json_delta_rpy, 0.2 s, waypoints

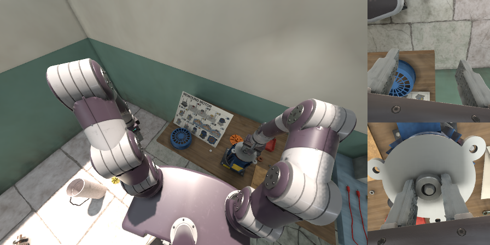R 386 -265 217, 1 0 -100, 30 96 0, 35. L 269 378 297, 1 0 -100, 47 88 0, 80. Base. Camera 11 20 914, 55 16 -82, 27 -96 0

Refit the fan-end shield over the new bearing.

{"right": {"position": {"x": 0.2, "y": 0.1, "z": -3.9}, "rotation": {"roll": 0.1, "pitch": 0.1, "yaw": 0.8}, "grip": 0.27}, "left": {"position": {"x": 0.0, "y": 0.3, "z": -0.1}, "rotation": {"roll": -0.1, "pitch": -0.1, "yaw": 0.0}}, "base": {"forward": 0.1, "left": 0.1, "turn_left": 0.0}}
